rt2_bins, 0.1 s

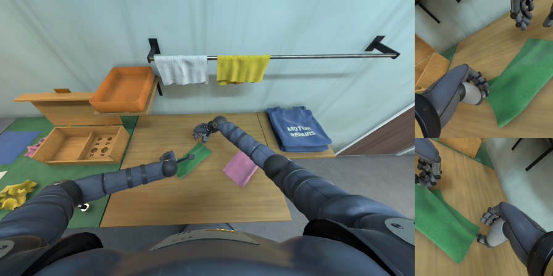R 599 16 871, -2 4 -100, 59 81 2, 30, tips 15 24 124, 21 70 125, 4 69 125, -13 70 122, -27 72 110. L 466 163 840, 5 -2 -100, -92 -39 -3, 0, tips 16 -43 122, 21 -57 125, 4 -57 124, -13 -54 122, -28 -56 109. Base. Head -3 54. Camera 123 -4 1554, 58 -3 -81, -5 -100 0

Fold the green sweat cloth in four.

0 129 132 123 127 129 127 174 128 128 128 128 128 128 128 128 128 128 128 128 128 128 128 128 128 128 128 128 128 255 128 128 128 128 128 128 128 128 128 128 128 128 128 128 128 128 128 128 128 128
